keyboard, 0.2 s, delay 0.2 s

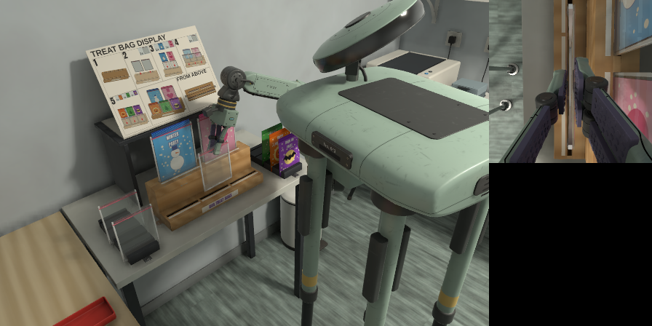R -138 654 1148, -31 92 -25, -64 -1 77, 7. Base. Camera 862, -3 53 85, 100 6 0

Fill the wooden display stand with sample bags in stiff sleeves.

> d31 f3 w25 x7
